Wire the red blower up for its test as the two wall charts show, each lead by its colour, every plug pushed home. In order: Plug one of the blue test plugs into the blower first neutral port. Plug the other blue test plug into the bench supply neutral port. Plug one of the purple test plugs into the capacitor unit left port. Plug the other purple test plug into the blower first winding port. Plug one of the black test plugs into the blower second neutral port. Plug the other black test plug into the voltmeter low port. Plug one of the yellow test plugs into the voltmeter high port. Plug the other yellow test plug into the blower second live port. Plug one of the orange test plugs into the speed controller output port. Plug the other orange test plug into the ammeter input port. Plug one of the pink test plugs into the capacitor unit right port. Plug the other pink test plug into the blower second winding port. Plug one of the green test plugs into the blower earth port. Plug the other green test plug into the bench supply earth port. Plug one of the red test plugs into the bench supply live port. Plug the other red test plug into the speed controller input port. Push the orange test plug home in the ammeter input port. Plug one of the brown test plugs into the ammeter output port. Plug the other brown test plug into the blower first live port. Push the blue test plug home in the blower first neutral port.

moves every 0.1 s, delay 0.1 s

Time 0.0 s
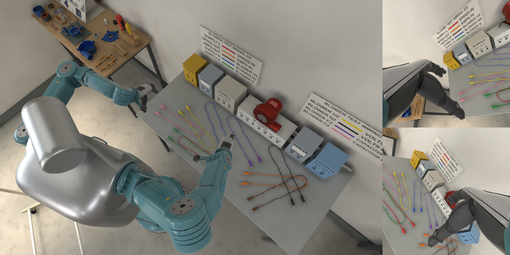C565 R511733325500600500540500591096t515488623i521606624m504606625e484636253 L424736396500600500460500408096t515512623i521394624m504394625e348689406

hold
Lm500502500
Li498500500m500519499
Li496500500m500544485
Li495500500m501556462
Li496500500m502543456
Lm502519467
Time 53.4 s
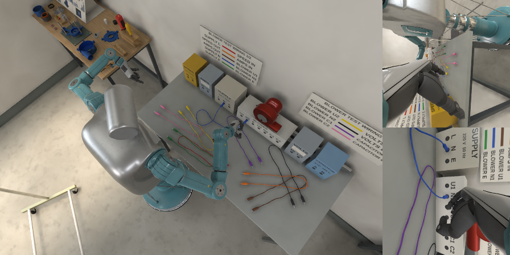C565 R545818381560578482528500596012t517528607i517566608m507544574e499792296 L381803487560577523464500593072t515512623i515395624m506456574e304766444

R522501468499528500500
R524501466499528499500
R525502464499528499500
R526505462499528500500
R526509461499526500500
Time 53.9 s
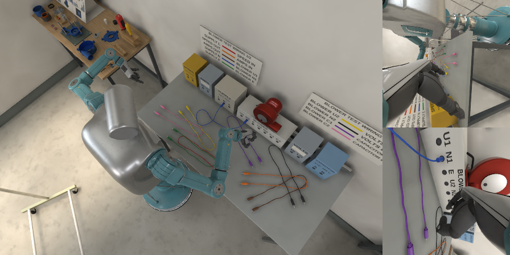C565 R557818362544577454572500569012t517528607i517566608m507544574e497794299 L381803487560577523464500593072t515512623i515395624m506456574e304766444

R522515466499522500500
R517520473499516500500
R512520481499509500500
R508517487500504499500
R504509493
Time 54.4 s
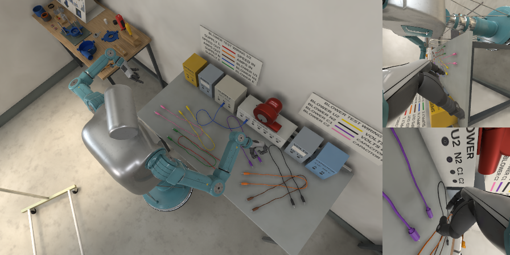C565 R567826345525577441591501540012t517528607i517566608m507544574e497795301 L381803487560577523464500593072t515512623i515395624m506456574e304766444

R501503498500500500500
hold
hold
hold
R500509499
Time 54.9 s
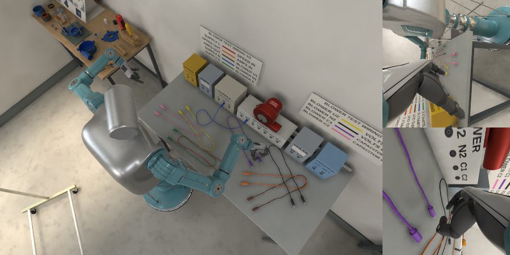C565 R568829344525577441592500539012t517528607i517566608m507544574e497795300 L381803487560577523464500593072t515512623i515395624m506456574e304766444

R501518498500501500500
R500522498
R500520499
R500516500
R500512500
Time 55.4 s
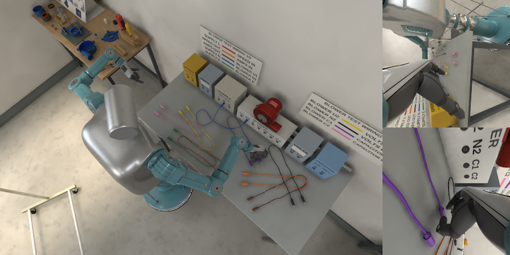C565 R568837343524577441592500538012t517528607i517566608m507544574e495797301 L381803487560577523464500593072t515512623i515395624m506456574e304766444

hold
R500503500
hold
Rt501499500
hold
Rt501505500i501496500
Rt501505501
hold
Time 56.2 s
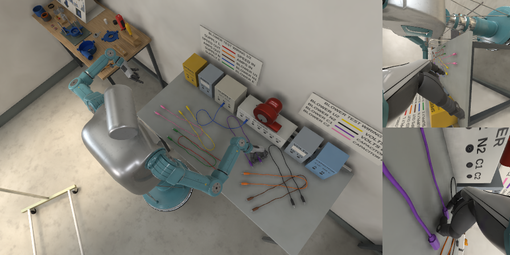C565 R569839343525577441592500538008t517530606i518564607m507544574e494798302 L381803487560577523464500593072t515512623i515395624m506456574e304766444

R499503500i500496500
Ri500496501
Rt501502500i500496501
Rt501503500i500496501
Rt501503500i501495500
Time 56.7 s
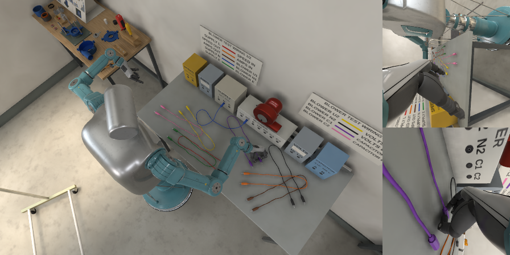C565 R569839343525577441592500538004t517533607i518560608m507544574e494798302 L381803487560577523464500593072t515512623i515395624m506456574e304766444

Rt501499500i500499500
Rt501505497i501494497m500500499
Rt502512493i503489493m500500497
Rt502516490i503485490
R498499500t502515491m500500497
